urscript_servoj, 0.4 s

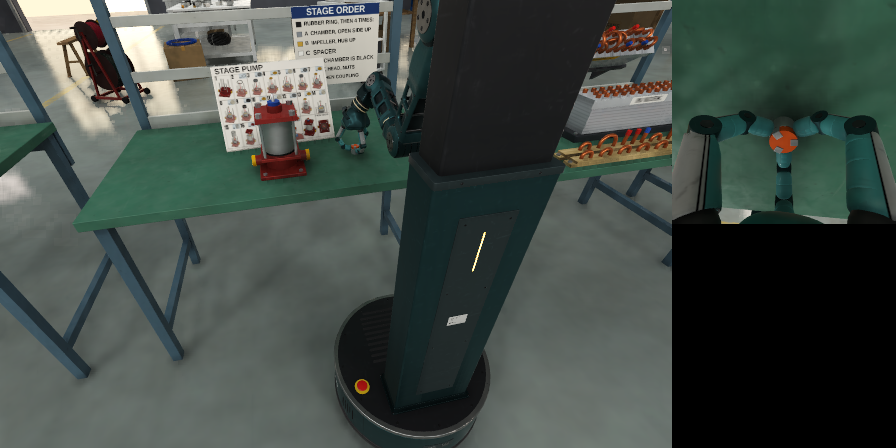R joints -1 19 95 38 -97 121, 503 72 788, 0 0 -100, -33 -94 0, 25, tips 0 -21 136, 18 10 136, -18 10 136. Torso joints 616. Base. Camera -584 349 1328, 78 -14 -62, -20 -98 -3
servoj([-0.0117, 0.3391, 1.6656, 0.6556, -1.6900, 2.1091])
rq_move(212)
set_thumb([0.000, -0.021, 0.136])
set_index([0.018, 0.010, 0.136])
set_middle([-0.018, 0.010, 0.136])
set_torso([0.616])
set_base([0.000, 0.000, 0.0000])

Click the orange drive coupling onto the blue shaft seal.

servoj([-0.0118, 0.3420, 1.6740, 0.6565, -1.6989, 2.1161])
rq_move(238)
set_thumb([0.000, -0.005, 0.124])
set_index([-0.005, -0.003, 0.116])
set_middle([0.004, -0.002, 0.116])
set_base([0.000, 0.000, -0.0002])
